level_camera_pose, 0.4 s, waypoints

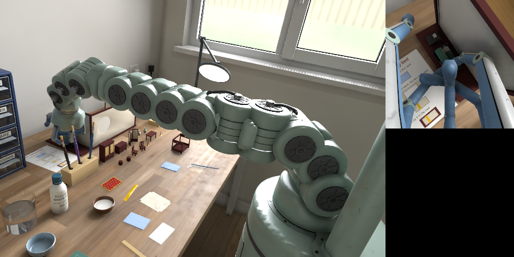R -372 490 830, -23 84 49, 89 39 -25, 104, tips 0 -100 191, 11 -4 192, -21 -28 140, 23 -32 116, -10 -3 192. Camera 523, 6 42 90, 99 -13 0
R407623458477584549589539475104t500500500i500500500m500500500r500500500l500500500

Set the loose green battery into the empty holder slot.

R407624457478584549589539474105i484505493m499499499r500500501l516505493
